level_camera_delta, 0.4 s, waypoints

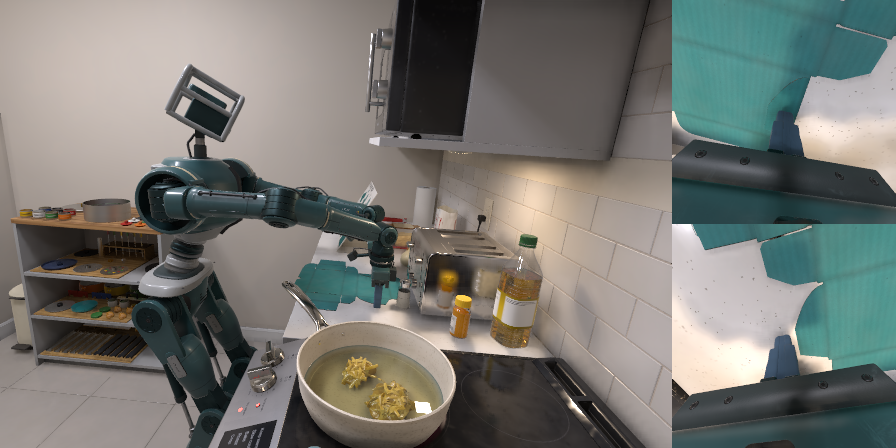R 149 458 925, 0 100 0, 10 0 100, 0. L 168 454 1158, 10 99 -12, 9 11 99, 0. Base. Camera 470, 1 24 97, 100 -6 0

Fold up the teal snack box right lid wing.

R502499510507500499500 L500505500500500500501 B500500500
